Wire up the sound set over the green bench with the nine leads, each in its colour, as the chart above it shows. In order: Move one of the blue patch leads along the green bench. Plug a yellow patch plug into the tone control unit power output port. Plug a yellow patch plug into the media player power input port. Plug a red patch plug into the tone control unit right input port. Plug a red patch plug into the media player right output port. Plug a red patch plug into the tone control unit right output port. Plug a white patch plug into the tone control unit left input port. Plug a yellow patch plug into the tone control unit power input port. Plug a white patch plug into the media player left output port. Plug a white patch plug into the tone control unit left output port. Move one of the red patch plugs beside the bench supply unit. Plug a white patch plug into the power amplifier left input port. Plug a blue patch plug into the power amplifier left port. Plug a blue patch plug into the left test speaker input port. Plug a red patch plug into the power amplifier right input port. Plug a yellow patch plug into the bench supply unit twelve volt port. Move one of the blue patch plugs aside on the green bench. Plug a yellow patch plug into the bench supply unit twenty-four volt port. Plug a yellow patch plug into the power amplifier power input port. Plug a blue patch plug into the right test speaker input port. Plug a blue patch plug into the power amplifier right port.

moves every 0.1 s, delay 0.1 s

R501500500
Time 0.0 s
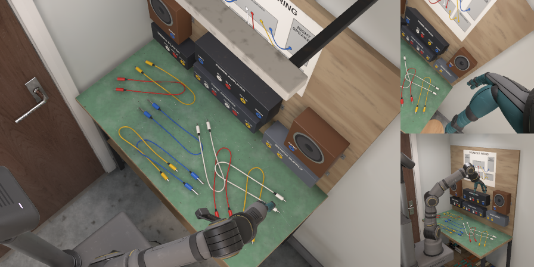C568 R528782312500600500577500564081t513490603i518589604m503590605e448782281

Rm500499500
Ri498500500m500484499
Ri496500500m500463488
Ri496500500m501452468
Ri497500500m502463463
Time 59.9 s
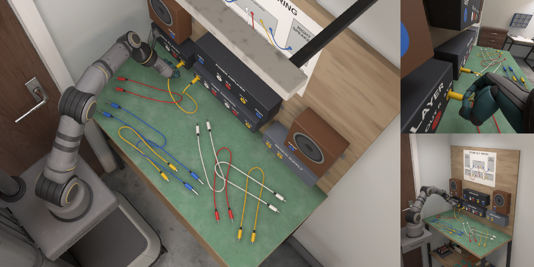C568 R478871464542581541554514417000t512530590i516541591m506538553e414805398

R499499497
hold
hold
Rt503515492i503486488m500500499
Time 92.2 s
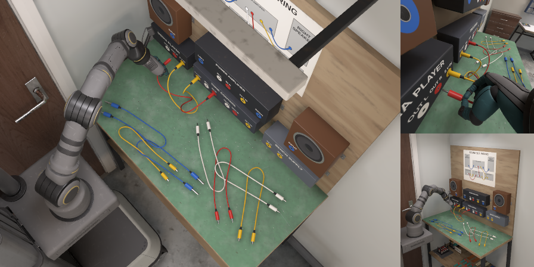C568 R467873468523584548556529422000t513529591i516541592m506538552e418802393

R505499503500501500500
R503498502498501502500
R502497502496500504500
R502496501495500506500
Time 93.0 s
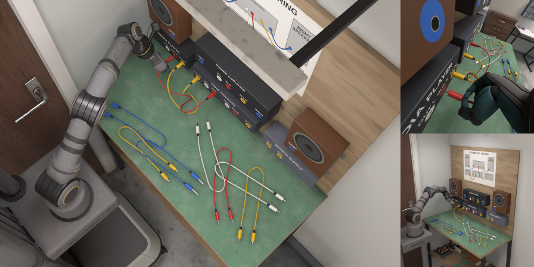C568 R468871470517589542553528420000t513529591i516541592m506538552e421807397

R504499503503499496500t503512494i503489492
R505500505505499493500t503513493i503488491
R505500506506499492500t503515492i503487490
R505501506506498492500t504517490i504485488
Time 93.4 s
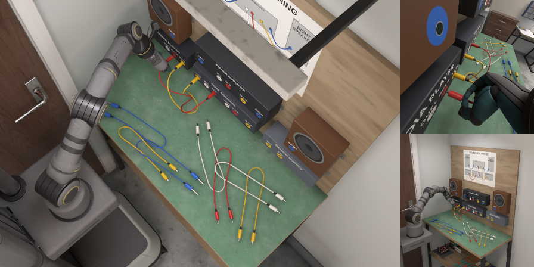C568 R469871471519588544554528421000t513529591i516541592m506538552e421807397

R506500506506498492500t504518490i504484487
R507500507t504520488i504482485
R508499508
R507500508501500499500
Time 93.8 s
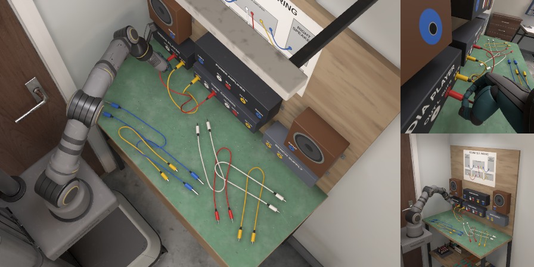C568 R470871472525583549558528423000t513529591i516542592m506538552e419805396

R504500505
R504499502
R503499499500500500500
R502499498498500503500
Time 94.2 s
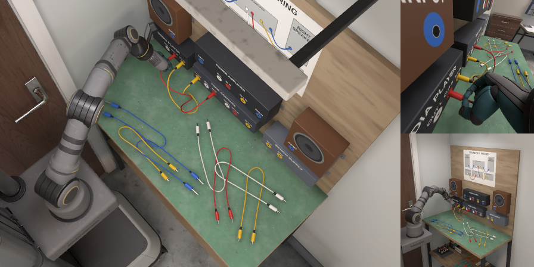C568 R471871472526583550558528423000t513530591i516542592m506538552e419805396

R500499498497501505500
R500499498
hold
hold
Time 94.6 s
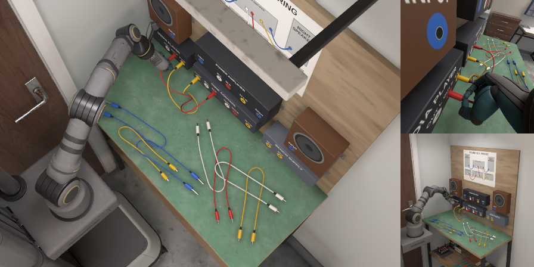C568 R471871472523585548556528422000t513530591i516542592m506538552e420806396

Rt504518489i504483486
Rt504516490i504485487
Rt503512493i502488491
Rt503510495i502490493
Rt503509495i502492494
Rt502503498i500500497m500499504
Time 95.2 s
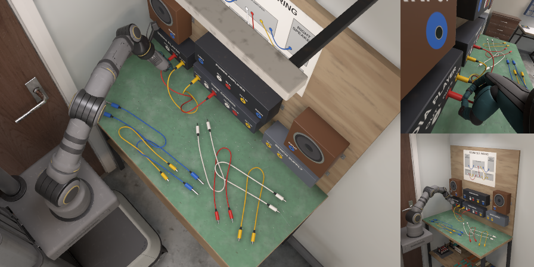C568 R471871472523585547556528422000t513529591i516542592m506538552e420806396

Rt502497500i499510499m500499507
Rt501495500i498513500m500499506
Rt500495500i498513501
Ri499507501m500500502
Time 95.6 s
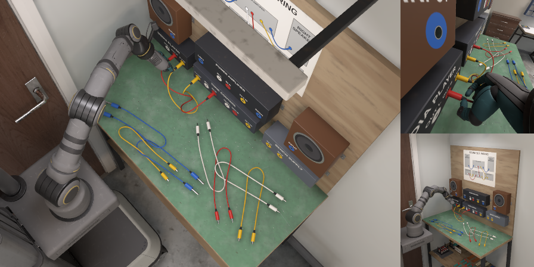C568 R470871472523585547556528422006t515526591i515551591m506537559e420806396

Rt500499499m500500504
Ri500502500
R500495497
R498486494
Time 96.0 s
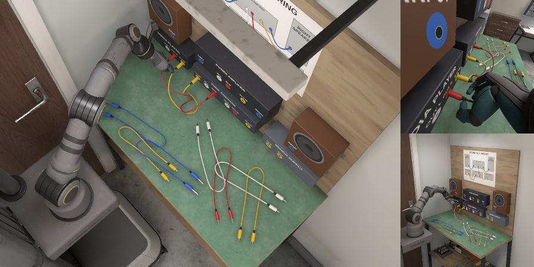C568 R470871472523585547556528422009t514524590i515555591m506536562e420806396

R494480485499499499500
R490480474499499496500
R485486462498498493500i500499500
R481493450498498490500
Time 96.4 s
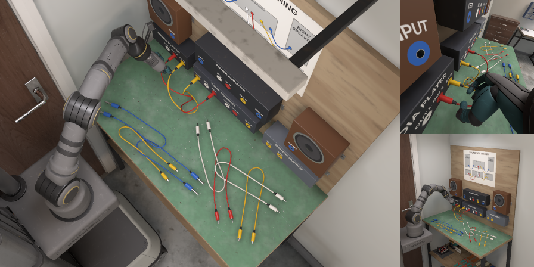C568 R468865466525585547558526423010t514524590i515556591m506536563e418800392

R478497443498498488500
R476500439498498487500i500499500
R476500439498498487500
R477500440498498487500
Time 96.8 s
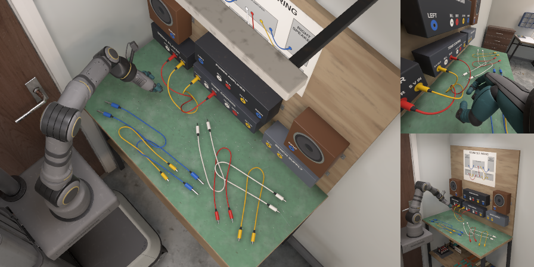C568 R461864446536581547563515424010t514524590i515555591m506536563e408788378

R479500445498499488500
R482501451498499489500
R485501460498499491500
R488501468498499493500
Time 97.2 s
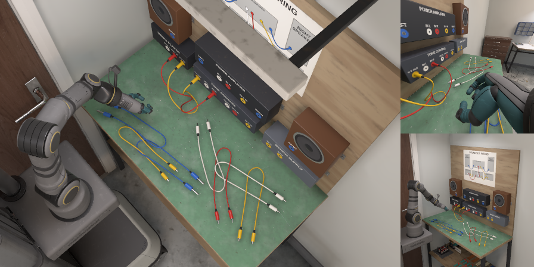C568 R454864427547575546566505425009t514524590i515555591m506536563e398782365

R492500479499500495500
R497500489
hold
hold
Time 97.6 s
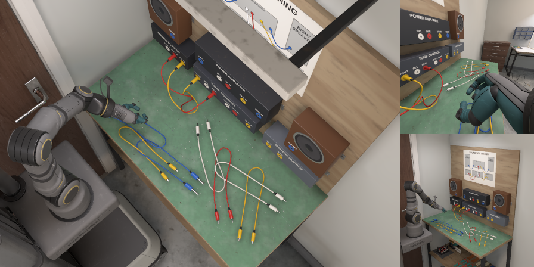C568 R451864420551573546567500426009t514524590i515555591m506536563e393781359

hold
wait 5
B500496500
B500485500
R502500499 B500470500
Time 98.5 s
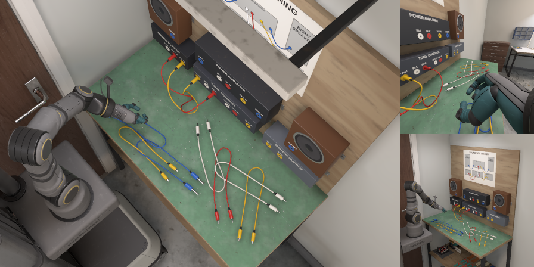C568 R451864420551573546567500426009t514524590i515555591m506536563e394781358

B501456500
B501446500
B501442500
B500443500
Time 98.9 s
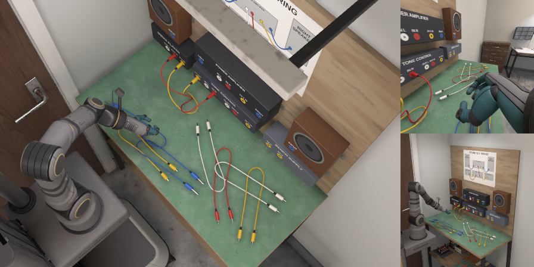C568 R463864408551573546567500426009t514524590i515555591m506536563e405781346

B500449500
B500459500
B501474500
hold
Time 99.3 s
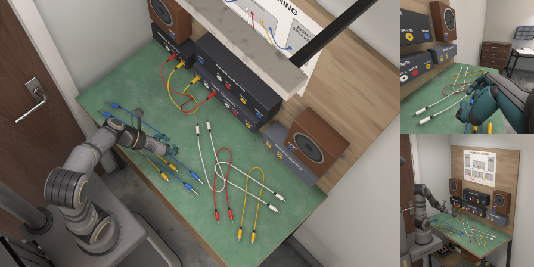C568 R477864391551573546567500426009t514524590i515555591m506536563e419781331

hold
hold
hold
hold
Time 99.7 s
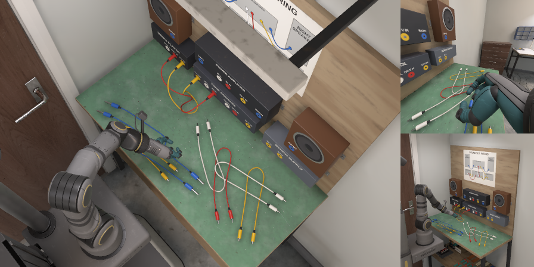C568 R479864390551573546567500426009t514524590i515555591m506536563e421781329

hold
R503501498500503500500
R506503496500507500500
R511505494500512500500
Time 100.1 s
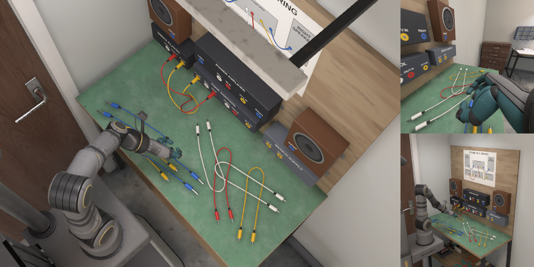C568 R479864390551573545566500425009t514524590i515555591m506536563e421782329

R514506493500515500500
R516508491501519501500
R518508489501521501500
R519509488501523501500
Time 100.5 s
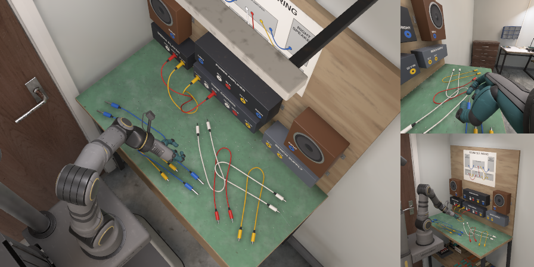C568 R483866387558573536553500415009t514524590i515555591m506536563e425782335

R520509488501523500500
R520510489500523500500
R520510489500523500500
R520509489501523500500
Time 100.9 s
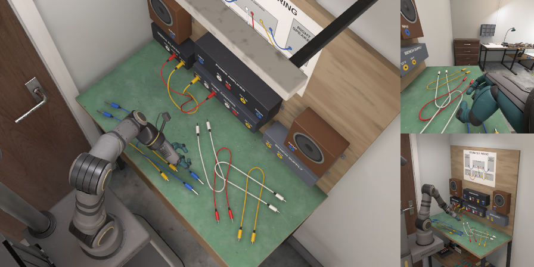C568 R490869383565573520527502404009t514524590i515555591m506536563e432785342

R520509488501523500500
R520509488501523500500
R519509487501523500500
R519509487501523500500
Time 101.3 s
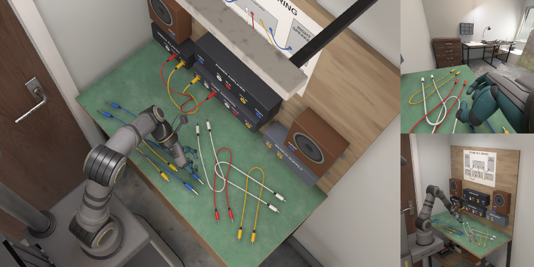C568 R497873378568573501499503400009t514524590i515555591m506536563e440790349

R518509486501523500500
R517510485500522500500
R517510484500523500500
R516510483500523500500
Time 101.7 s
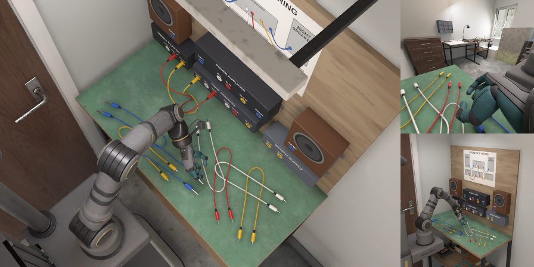C568 R503876373566573482471503404009t514524590i515555591m506536563e447795354

R516509483501523499500
R515509483501522499500
R516509483501523499500
R516509482501523500500
